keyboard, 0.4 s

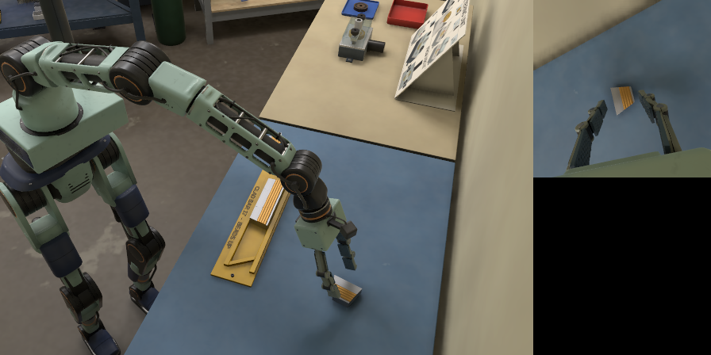R 167 926 617, 35 92 -20, -52 1 -85, 70. Camera 1852, 0 71 70, 100 -1 0

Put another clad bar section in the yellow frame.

> d3 f8 s2
